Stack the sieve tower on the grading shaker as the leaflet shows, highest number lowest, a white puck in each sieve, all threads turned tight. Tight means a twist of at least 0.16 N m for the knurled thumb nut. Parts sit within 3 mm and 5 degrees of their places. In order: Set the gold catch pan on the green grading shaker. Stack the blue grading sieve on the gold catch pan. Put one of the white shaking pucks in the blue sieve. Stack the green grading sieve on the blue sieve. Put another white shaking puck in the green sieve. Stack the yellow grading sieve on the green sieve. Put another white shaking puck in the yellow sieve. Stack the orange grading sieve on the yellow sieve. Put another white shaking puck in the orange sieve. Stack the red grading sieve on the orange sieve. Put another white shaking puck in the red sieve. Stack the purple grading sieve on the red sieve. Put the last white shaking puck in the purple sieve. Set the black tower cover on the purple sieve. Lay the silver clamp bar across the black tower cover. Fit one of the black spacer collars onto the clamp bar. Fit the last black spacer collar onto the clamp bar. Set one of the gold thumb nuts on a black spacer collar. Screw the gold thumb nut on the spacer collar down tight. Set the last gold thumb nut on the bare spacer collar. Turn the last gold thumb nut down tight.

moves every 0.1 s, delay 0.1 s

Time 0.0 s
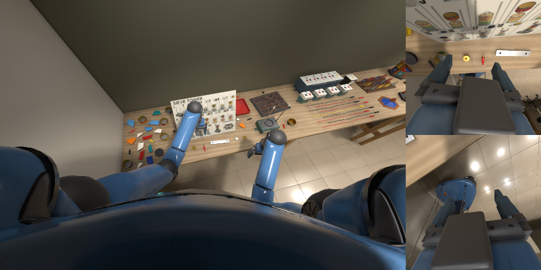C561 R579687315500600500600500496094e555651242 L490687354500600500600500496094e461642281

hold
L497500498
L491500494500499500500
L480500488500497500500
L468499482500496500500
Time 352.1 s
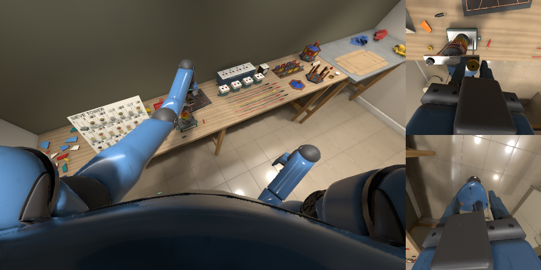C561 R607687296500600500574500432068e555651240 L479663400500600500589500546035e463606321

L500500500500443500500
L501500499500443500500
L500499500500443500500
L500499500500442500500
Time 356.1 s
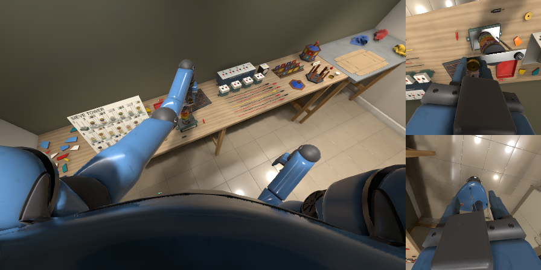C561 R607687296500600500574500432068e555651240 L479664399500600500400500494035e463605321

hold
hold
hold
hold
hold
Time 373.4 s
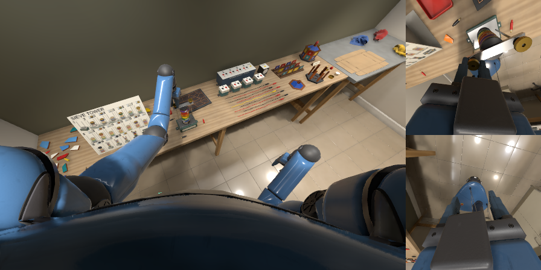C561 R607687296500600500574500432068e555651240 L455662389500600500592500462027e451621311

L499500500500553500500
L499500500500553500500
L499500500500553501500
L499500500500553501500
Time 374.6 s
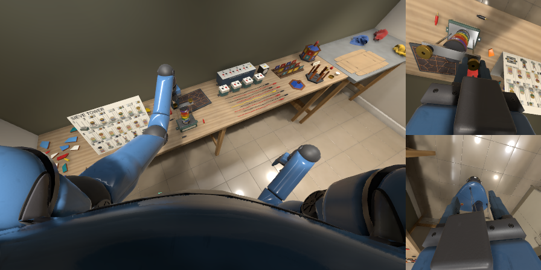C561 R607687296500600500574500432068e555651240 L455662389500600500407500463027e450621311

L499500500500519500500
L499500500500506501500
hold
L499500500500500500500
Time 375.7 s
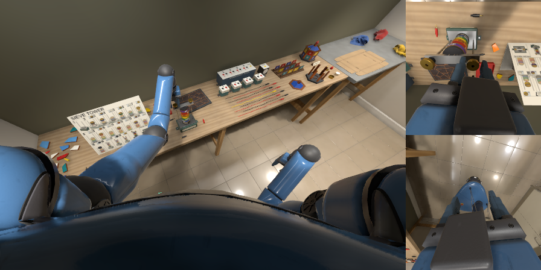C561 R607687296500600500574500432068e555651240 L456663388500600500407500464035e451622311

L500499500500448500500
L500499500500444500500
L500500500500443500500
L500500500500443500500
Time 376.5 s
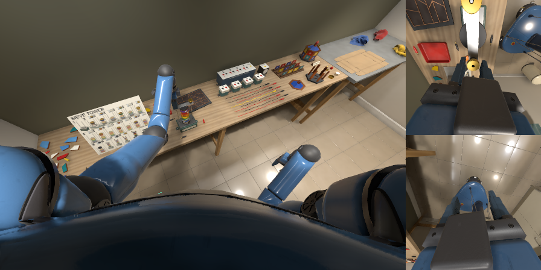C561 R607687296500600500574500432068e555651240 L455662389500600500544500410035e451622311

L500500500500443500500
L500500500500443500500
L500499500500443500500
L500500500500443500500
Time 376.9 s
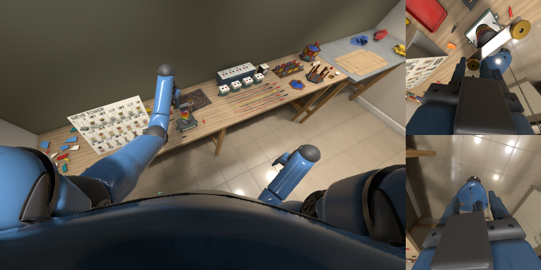C561 R607687296500600500574500432068e555651240 L455663388500600500597500475035e451622311

L500500500500442500500
L500500500500443500500
L500499500500443500500
L500499499500443500500
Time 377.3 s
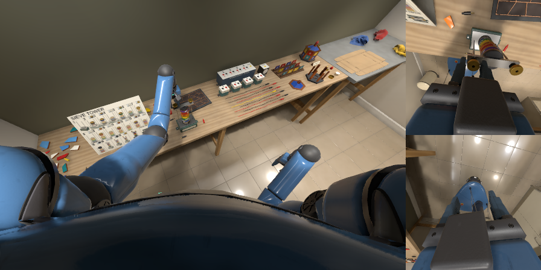C561 R607687296500600500574500432068e555651240 L455663389500600500581500558035e451621311

L500500499500443500500
L500500500501443500500
L500500500501443500500
L500500500500443500500
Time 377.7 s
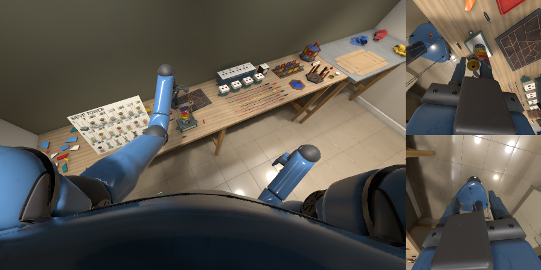C561 R607687296500600500574500432068e555651240 L455663389500600500508500600035e451622311

L500499500500443500500
L500499500500443500500
L500500499500444500486
L500500499500452500500
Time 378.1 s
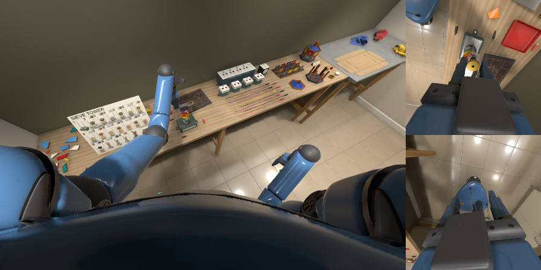C561 R607687296500600500574500432068e555651240 L455663389500600500429500571035e451621311

L500500500500466500500
L500500500500494500500
L500500500501522500500
L500500500500542500500
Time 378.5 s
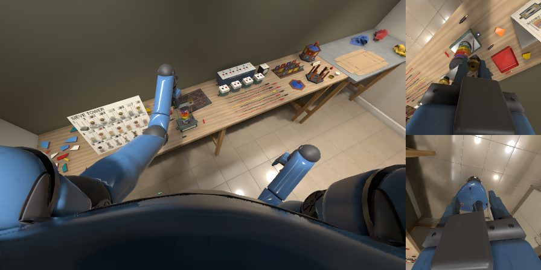C561 R607687296500600500574500432068e555651240 L455663389500600500412500547027e451622311

L500500500500553500500
L500500500500557500500
L500500500500557500500
L500500500500557500500
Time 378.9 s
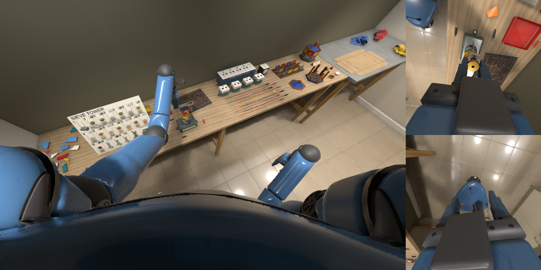C561 R607687296500600500574500432068e555651240 L455663389500600500461500592027e451621311

L500500499500557500500
L500500499500557500500
L501500499499557500500
L500500499500557500500
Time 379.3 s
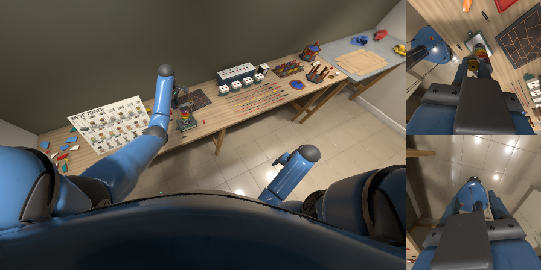C561 R607687296500600500574500432068e555651240 L455663389500600500555500584027e451621311

L500500499500557500500
L500500498499557501500
L500500498499557501500
L500500498499557500500
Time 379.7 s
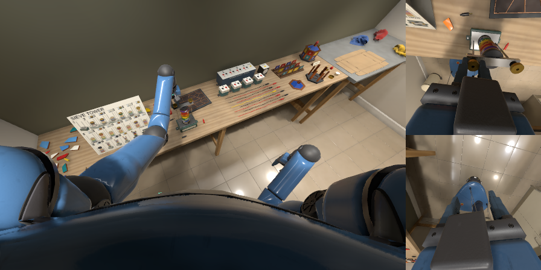C561 R607687296500600500574500432068e555651240 L455663389500600500597500524027e451622310

L500500498499557500500
L499500498500558500500
L499500498500558500500
L499500498499557501500
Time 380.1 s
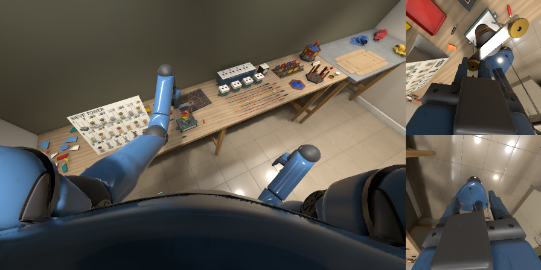C561 R607687296500600500574500432068e555651240 L456663389500600501573500432027e451622310

L499500499499557501500
L499500499500557500500
L499500499500557500500
L499500499500557500500
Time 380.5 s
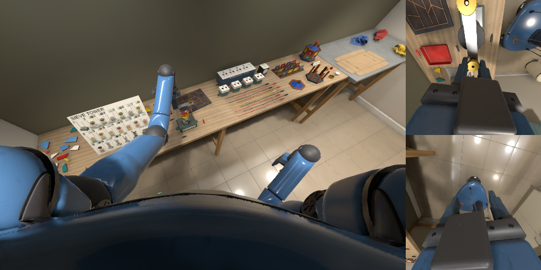C561 R607687296500600500574500432068e555651240 L456663389500600500496500400027e451622311

L499500499500557500500
L499500499500557501500
L499500500500556501510
L499500500500548500508
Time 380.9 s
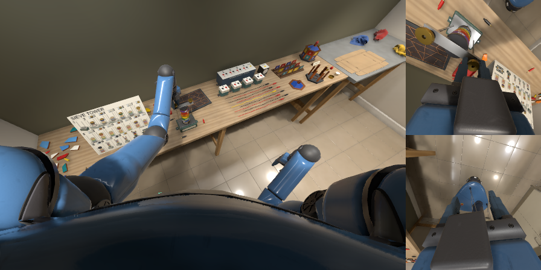C561 R607687296500600500574500432068e555651240 L456663388500600500421500439027e451622310

L499500500500536500500
L499500500500520500500
L500499500500507500500
hold
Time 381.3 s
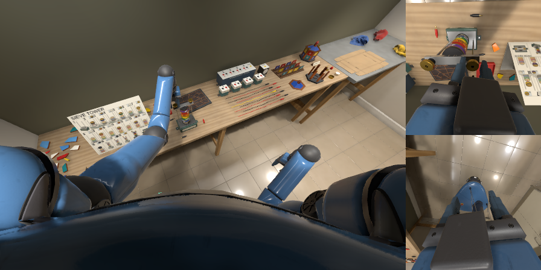C561 R607687296500600500574500432068e555651240 L455663388500600500402500478035e451622310

hold
hold
hold
L500500500500485500500
L500500500500469500500
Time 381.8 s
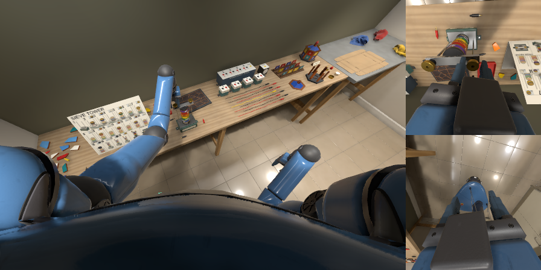C561 R607687296500600500574500432068e555651240 L455663388500600500403500476035e451622311

L500500500500457500500
L500500500500448500500
L500499500500444500500
L500499500500443500500
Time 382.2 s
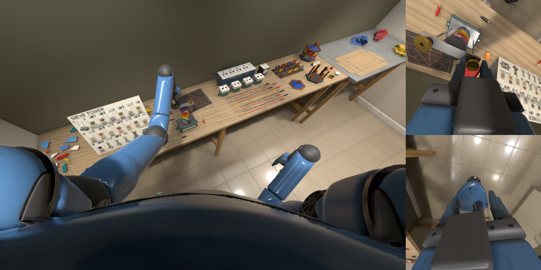C561 R607687296500600500574500432068e555651240 L456663389500600500441500419035e451622311

L500500499500443500500
L500500499500443500500
L500500500500443500500
L500499500500443500500
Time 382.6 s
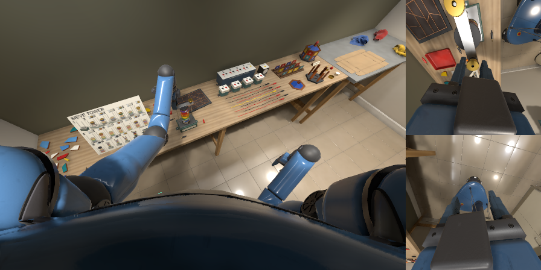C561 R607687296500600500574500432068e555651240 L456663388500600500523500403035e451622311

L500500500500443500500
L500500500500443500500
L500500500500443500500
L500500499500443500500
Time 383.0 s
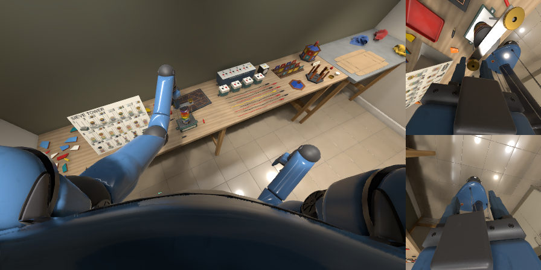C561 R607687296500600500574500432068e555651240 L456663389500600500589500455035e451621311

L500500499500443500500
L500499500500443500500
L500499500501443500500
L500500500501443500500
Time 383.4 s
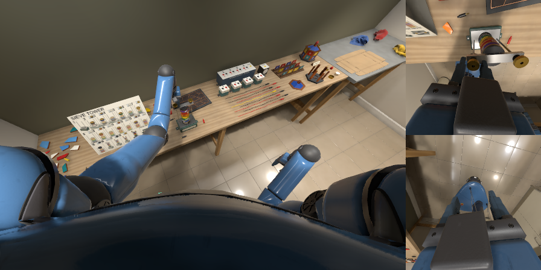C561 R607687296500600500574500432068e555651240 L456663389500600500592500539035e451622311

L500500499500443500500
L500499500500442500500
L500500500500443500500
L500500500500443500500
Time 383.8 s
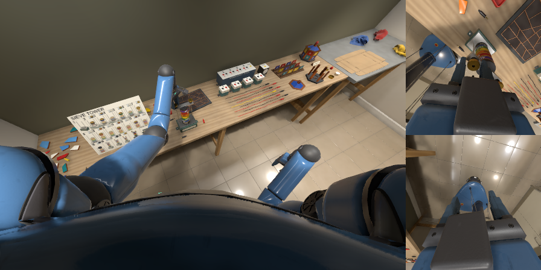C561 R607687296500600500574500432068e555651240 L456663389499600500529500596035e451621311

L499500500501443500500
L499499500501443500500
L500500499500443500500
L500499500500444500486
